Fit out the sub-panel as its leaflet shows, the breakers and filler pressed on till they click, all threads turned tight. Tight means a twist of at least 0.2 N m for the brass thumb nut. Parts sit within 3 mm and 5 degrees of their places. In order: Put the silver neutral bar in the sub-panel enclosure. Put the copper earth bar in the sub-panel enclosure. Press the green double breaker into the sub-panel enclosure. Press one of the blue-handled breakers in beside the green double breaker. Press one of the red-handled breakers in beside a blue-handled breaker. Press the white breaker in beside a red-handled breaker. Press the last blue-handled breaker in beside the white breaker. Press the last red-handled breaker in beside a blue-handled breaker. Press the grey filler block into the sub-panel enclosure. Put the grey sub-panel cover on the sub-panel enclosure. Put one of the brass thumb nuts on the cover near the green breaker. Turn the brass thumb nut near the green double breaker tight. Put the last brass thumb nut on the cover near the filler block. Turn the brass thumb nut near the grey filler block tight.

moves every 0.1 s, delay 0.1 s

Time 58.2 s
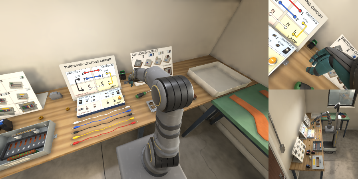C547 R494632387494600502474497596017t513525605i518554605m503554605e525550295

B503497502
B509490506
B513485508
B512487507
hold
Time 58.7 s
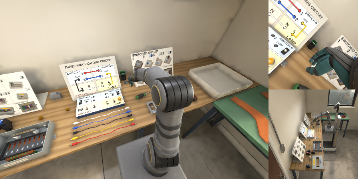C547 R494632387494600502474497596017t513525605i518554605m503554605e525550295

hold
hold
hold
hold
hold
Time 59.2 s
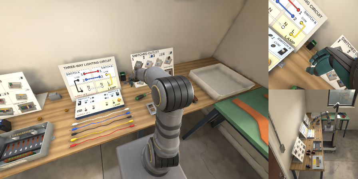C547 R494632387494600502474497596017t513525605i518554605m503554605e525550295

hold
R498501506t500495500i499505500m500505500
R495503512t500490500i499511500m500510500
R490506524501500501500t500485500i500515500m500515500
R486509534502500502500t500482500i500517500m500517500
R482512543t500481500i500518500m500518500
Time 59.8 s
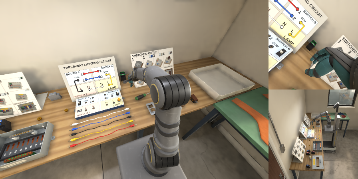C547 R493633390494600502474497596034t513516605i518563605m503563606e524551298

R480513547502501503500t500481499i500516500m500518499
R479514549502501503500i500510500
R479514550503501503500i500507499
R479514550503500503500i500503500
R479513550503500503500
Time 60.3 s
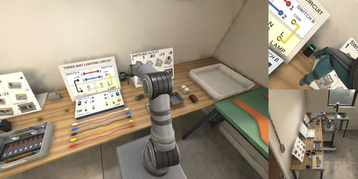C547 R485638408490599504475494597080t513493604i518585605m503586605e520561314

R481512547504500503500
R482511543505500503500
R485510537507500502500
R488508533508500502500
R490507530509500502500
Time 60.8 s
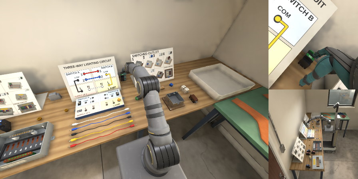C547 R476643427487599509475488596081t513492604i518587605m503586605e515577327

R491506529509500503500
R491506527509501503500
R492506525509501503500
R494504519507500502500
R496503514505500501500
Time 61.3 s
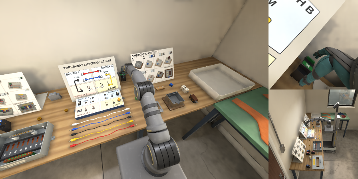C547 R472646439484596521476476594081t513492604i518586605m503586605e512590332

R498501508503500501500
hold
hold
hold
R500500500
